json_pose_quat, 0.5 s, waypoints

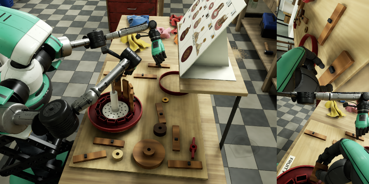R 468 80 173, -37 0 -93, 7 100 -3, 7, tips 15 34 124, 24 55 126, 6 56 125, -10 43 56, -22 42 51. L 660 413 36, 40 -2 -92, 4 100 0, 25, tips 15 -19 124, 15 -75 126, 6 -44 74, -10 -40 66, -22 -39 59. Base. Camera 652 -749 826, -8 75 -66, 99 10 -1
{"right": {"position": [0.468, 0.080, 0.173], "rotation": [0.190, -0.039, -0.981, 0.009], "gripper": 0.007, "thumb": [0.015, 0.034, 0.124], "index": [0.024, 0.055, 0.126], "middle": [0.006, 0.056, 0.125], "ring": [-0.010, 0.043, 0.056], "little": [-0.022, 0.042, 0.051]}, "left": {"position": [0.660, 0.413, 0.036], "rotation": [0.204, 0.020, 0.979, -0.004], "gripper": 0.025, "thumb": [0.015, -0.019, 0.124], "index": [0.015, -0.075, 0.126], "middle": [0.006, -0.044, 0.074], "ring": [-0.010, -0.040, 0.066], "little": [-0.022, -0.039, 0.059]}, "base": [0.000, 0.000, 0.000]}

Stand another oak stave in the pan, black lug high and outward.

{"right": {"position": [0.469, 0.080, 0.162], "gripper": 0.000, "thumb": [0.017, 0.050, 0.119], "index": [0.022, 0.046, 0.123], "middle": [0.006, 0.050, 0.122], "ring": [-0.010, 0.042, 0.056], "little": [-0.021, 0.041, 0.052]}, "left": {"position": [0.660, 0.413, 0.028], "rotation": [0.202, 0.017, 0.979, 0.000], "thumb": [0.015, -0.020, 0.124], "ring": [-0.010, -0.041, 0.065], "little": [-0.022, -0.039, 0.060]}}
